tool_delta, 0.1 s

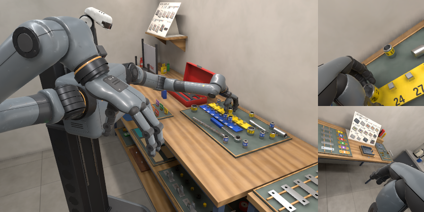R -62 254 399, 0 100 0, 94 0 -35, 96, tips 17 -13 122, 29 106 123, 6 107 125, -18 107 121. L 412 606 1218, 1 100 0, -86 1 -50, 39, tips 17 -19 124, 26 -74 125, 6 -74 125, -13 -40 64. Base. Camera 1453, -1 42 91, 100 2 0

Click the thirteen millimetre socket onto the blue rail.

R500500500 L500500499500500500499t500500500i500500500m500500500r500500502 B500500500
